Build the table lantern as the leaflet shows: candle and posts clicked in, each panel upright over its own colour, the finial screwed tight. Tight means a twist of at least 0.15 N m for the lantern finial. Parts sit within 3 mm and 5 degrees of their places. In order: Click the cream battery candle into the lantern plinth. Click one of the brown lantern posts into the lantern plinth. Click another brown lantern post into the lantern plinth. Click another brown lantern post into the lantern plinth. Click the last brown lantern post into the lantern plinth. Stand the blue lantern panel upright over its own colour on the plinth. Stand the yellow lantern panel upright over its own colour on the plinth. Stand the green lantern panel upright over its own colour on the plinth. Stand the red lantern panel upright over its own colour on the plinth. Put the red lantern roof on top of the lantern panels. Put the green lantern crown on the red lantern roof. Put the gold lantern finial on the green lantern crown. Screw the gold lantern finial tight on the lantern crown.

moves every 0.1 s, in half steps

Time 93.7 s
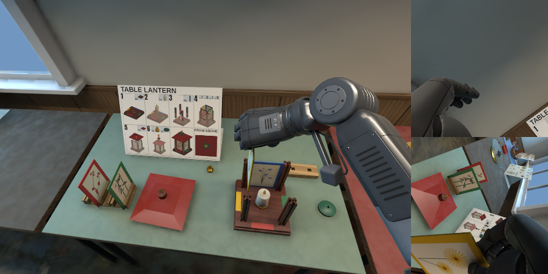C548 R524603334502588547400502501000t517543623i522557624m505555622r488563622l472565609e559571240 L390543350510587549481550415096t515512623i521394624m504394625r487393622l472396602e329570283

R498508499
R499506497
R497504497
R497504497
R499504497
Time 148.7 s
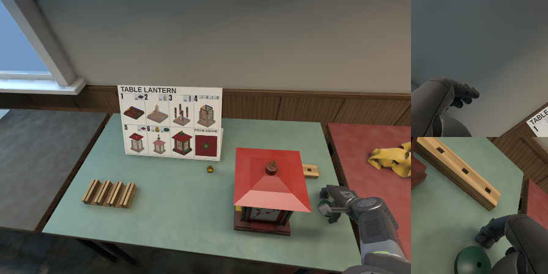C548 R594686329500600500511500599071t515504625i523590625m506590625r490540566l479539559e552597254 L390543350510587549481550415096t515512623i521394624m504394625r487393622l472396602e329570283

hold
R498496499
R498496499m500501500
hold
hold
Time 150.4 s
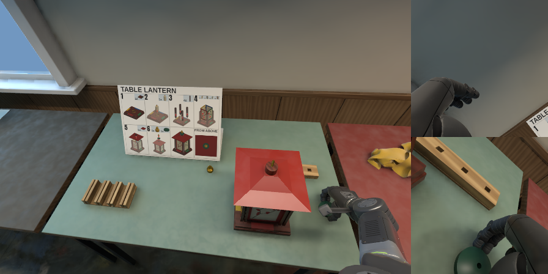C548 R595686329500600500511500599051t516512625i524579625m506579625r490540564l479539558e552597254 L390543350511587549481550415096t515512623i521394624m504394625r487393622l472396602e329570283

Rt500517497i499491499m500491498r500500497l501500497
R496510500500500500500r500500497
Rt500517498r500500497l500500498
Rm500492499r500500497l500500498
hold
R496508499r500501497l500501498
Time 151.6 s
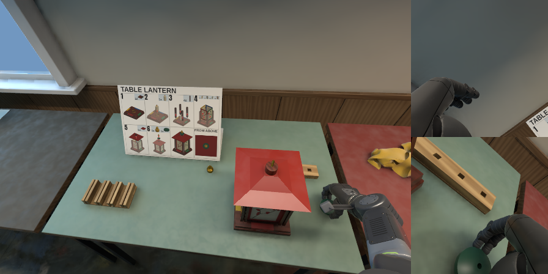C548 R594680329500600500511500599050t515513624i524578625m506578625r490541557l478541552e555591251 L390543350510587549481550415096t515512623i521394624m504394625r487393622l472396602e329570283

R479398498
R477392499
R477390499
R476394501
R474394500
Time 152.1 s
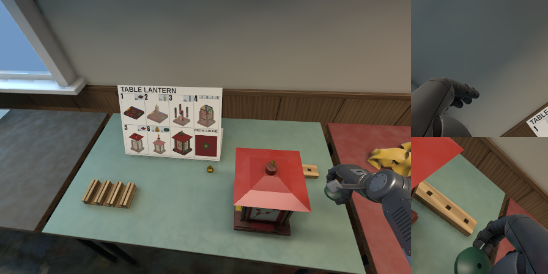C548 R589652329501600500511500599050t515513624i524578625m506578625r490542556l478542551e560574239 L390543350510587549481550415096t515512623i521394624m504394625r487393622l472396602e329570283

R474392500499502502500
R472392500
R471392501
R470394501500500500500
R467398502
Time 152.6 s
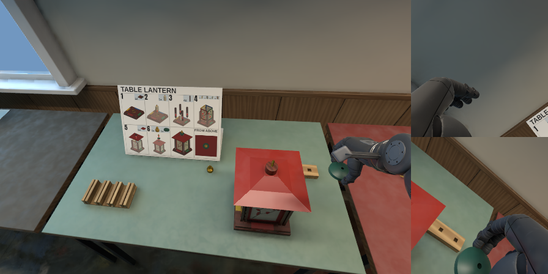C548 R582623330501600500512500599050t515513624i524578625m506578625r490542556l478542551e560565231 L390543350510587549481550415096t515512623i521394624m504394625r487393622l472396602e329570283

R456402502
R441412502
R419438504
R403466504
R395486505
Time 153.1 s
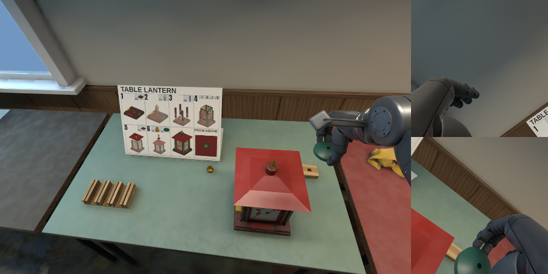C548 R564605331501600500512500599050t515513624i524578625m506578625r490542556l478542551e560563229 L390543350510587549481550415096t515512623i521394624m504394625r487393622l472396602e329570283

R395496505
R401502506t502518498m500491498r500501500
R412508504
R436524503
R461538500
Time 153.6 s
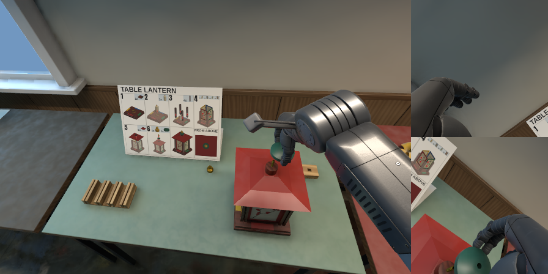C548 R540607332501600500512500599050t515513624i524578625m506578625r490543556l478542551e560566233 L390543350510587549481550415096t515512623i521394624m504394625r487393622l472396602e329570283

R481538499
R493530497
R497516497
R499504497
hold
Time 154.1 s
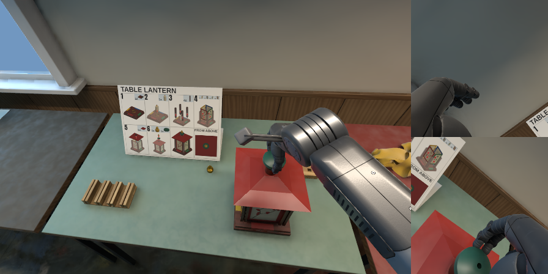C548 R538614332500600500512500599050t515513624i524578625m506578625r490543556l478542551e560566233 L390543350510587549481550415096t515512623i521394624m504394625r487393622l472396602e329570283

hold
hold
R498494499501502498500
R499494502501502496500
R497498501501500496500
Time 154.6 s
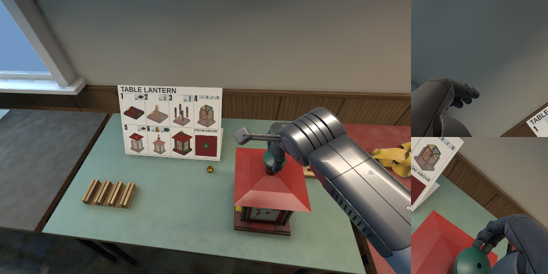C548 R538614332502600500513500599050t515513624i524578625m506578625r490543556l478542551e560566233 L390543350510587549481550415096t515512623i521394624m504394625r487393622l472396602e329570283

R498502499
R496506499
R496506499
R496506499
R499508497
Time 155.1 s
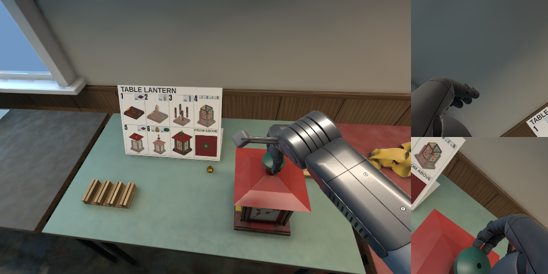C548 R538616333502600500513499599050t515513624i524578625m506578625r490543556l478542551e560566234 L390543350510587549481550415096t515512623i521394624m504394625r487393622l472396602e329570283

R499510497
R499508497
R497508497
R496508499
R498508499
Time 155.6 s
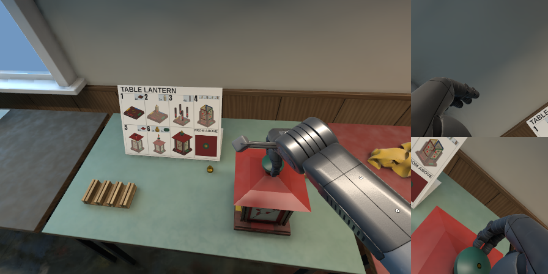C548 R538619333502600500513499599050t515513624i524578625m506578625r490543556l478542551e560566234 L390543350510587549481550415096t515512623i521394624m504394625r487393622l472396602e329570283

R498506499
R499504497
R499504497
R499504497
R496502499
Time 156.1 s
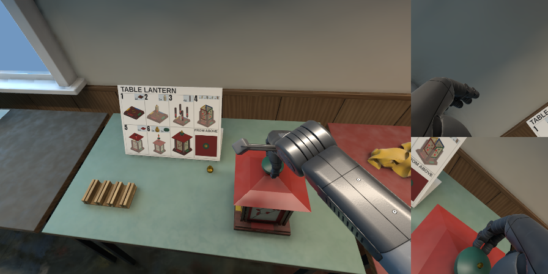C548 R538621333502600500513499599050t515513624i524578625m506578625r490543556l478542551e560566234 L390543350510587549481550415096t515512623i521394624m504394625r487393622l472396602e329570283

R498496499
hold
R498498499
Rt500517498
hold
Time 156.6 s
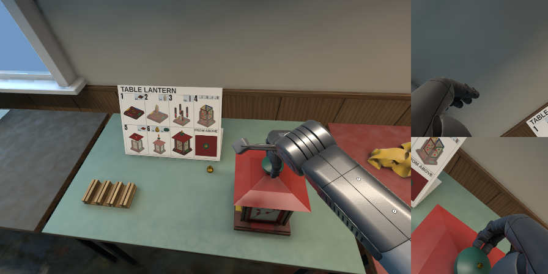C548 R538621333502600500513499599050t515513624i524578625m506578625r490543556l478542551e560566234 L390543350510587549481550415096t515512623i521394624m504394625r487393622l472396602e329570283

hold
Rt501513498i499494499m500493498
Rt500504500i500498500m500498500
Rt500499500i500501500m500501500
Rt500499500i500502500
R497498497t500499500i500502500m500502500
Rt500498500i500503500m500502500
Rt500495500i500506500m500507500r500499501l500499501
Rt500494500i500508500m500508500r500499504
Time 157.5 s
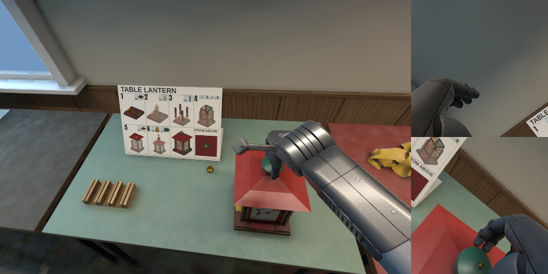C548 R538621333502600500513499599061t515508624i524584625m506584626r490542557l478541551e560566234 L390543350510587549481550415096t515512623i521394624m504394625r487393622l472396602e329570283

Rt500496500l501498505
Rr500499507l501499504
Rr500499505l501498504
Rr500499505l501499503
R498492499r500500502
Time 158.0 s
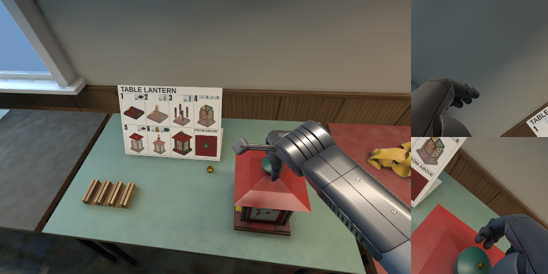C548 R538621333502600500513499599068t515505624i524588625m506588625r490540565l479539557e560566234 L390543350510587549481550415096t515512623i521394624m504394625r487393622l472396602e329570283

R498476499r500500502l500500502
R494456500
R483442510500504500500l500500501
R466440525500508500500l500500501
R445460547500518500500
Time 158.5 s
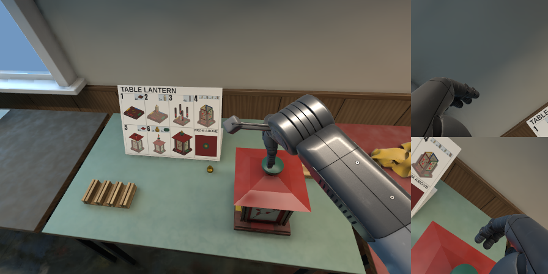C548 R533609336502600501517499598069t515505624i524588625m506588625r490540566l478539559e560570238 L390543350510587549481550416096t515512623i521394624m504394625r487393622l472396602e329570283

R427484563500528500500
R417498572500532500500
R415500573500534500500
R419514569500534500500e428546615
R424532560501534498500
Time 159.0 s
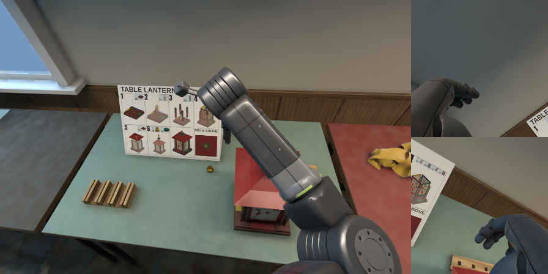C548 R512611356501600499546500589069t515505624i524588625m506588625r490540566l478539559e545590271 L390543350510587549481550415096t515512623i521394624m504394625r487393622l472396602e329570283

R438556548501534498500
R452578539500534500500
R465594529502534501500
R470600522503534499500
R473600519503534499500
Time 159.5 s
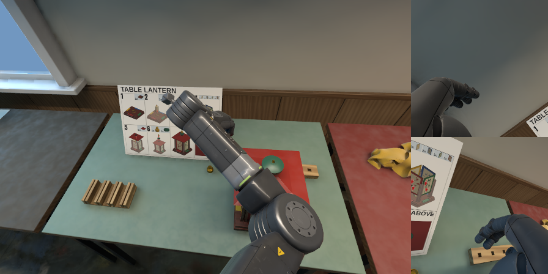C548 R501634365501600499572500570069t515505624i524588625m506588625r490540566l478539559e530601284 L390543350510587549481550415096t515512623i521394624m504394625r487393622l472396602e329570283

R474600517500534500500
R475600518500532500500e444538523
R476598516502532501500e442534520
R480594513502530501500e441532517
R483584510500524500500
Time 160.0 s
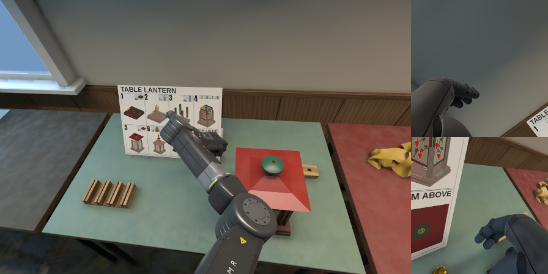C548 R495661370500600499589501546069t515505624i524588625m506588625r490540566l478539559e514611289 L390543350510587549481550415096t515512623i521394624m504394625r487393622l472396602e329569283

R488568508501514498500
R490558504503508499500
R496546500
R498532499
R501516498500500500500
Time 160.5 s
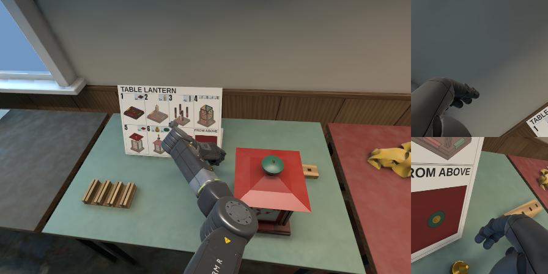C548 R494675371500600499591500541069t515505624i524588625m506588625r490540566l478539559e506616290 L390543350510587549481550415096t515512623i521394624m504394625r487393622l472396602e329569283

hold
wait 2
R499500497t500506500i500494500m500494500
R499504497t500511500i500488500m500489500
R498506499t500512500i500487500m500488500
R498506499t500510500i500495500m500495500
